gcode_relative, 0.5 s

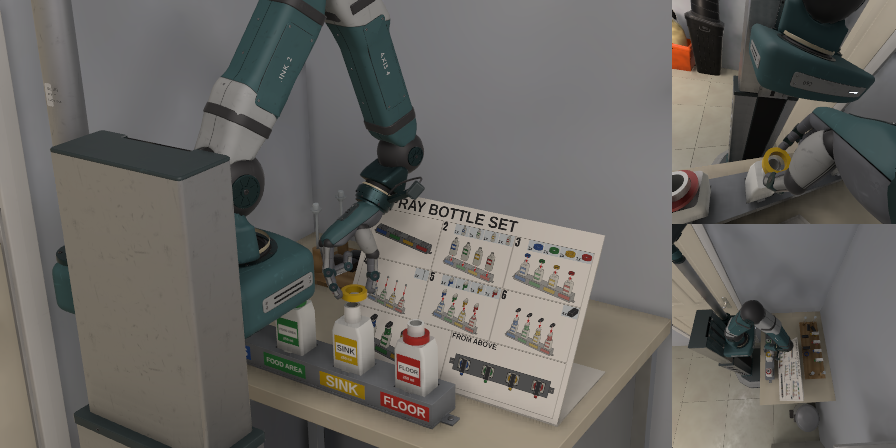R 243 -81 183, -21 -26 -94, -77 63 0, 25, tips 14 16 124, 15 68 126, 7 44 66. Base. Camera -944 -948 889, 74 56 -38, 59 -81 -4

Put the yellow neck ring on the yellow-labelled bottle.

G91 G1 X-4.0 Y1.0 Z-7.4 A-0.4 B0.1 C-0.7 S10.6
